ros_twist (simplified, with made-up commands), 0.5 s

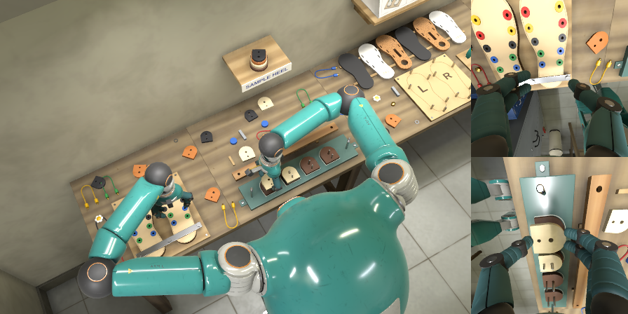R 343 -18 71, 1 1 -100, 100 0 1, 47, tips 0 -34 145, 12 30 146, -12 30 146. L 374 303 143, 0 0 -100, -18 -98 0, 59, tips 0 39 146, 12 -37 147, -12 -38 147. Base. Camera -219 316 1475, 44 -17 -88, -47 -88 -6

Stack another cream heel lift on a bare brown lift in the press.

right_twist: {linear: {x: 0.000, y: -0.001, z: -0.016}, angular: {x: 0.00, y: 0.00, z: 0.00}}
right_gripper: {position: 0.032}
right_thumb: {thumb_x: 0.000, thumb_y: 0.000, thumb_z: 0.000}
right_index: {index_x: 0.000, index_y: 0.000, index_z: 0.000}
right_middle: {middle_x: 0.000, middle_y: 0.000, middle_z: 0.000}
left_twist: {linear: {x: 0.000, y: 0.000, z: 0.000}, angular: {x: 0.00, y: 0.00, z: 0.00}}
left_gripper: {position: 0.059}
left_thumb: {thumb_x: 0.000, thumb_y: 0.000, thumb_z: 0.000}
left_index: {index_x: 0.000, index_y: 0.000, index_z: 0.000}
left_middle: {middle_x: 0.000, middle_y: 0.000, middle_z: 0.000}
cmd_vel: {linear: {x: 0.000, y: 0.000}, angular: {z: 0.000}}
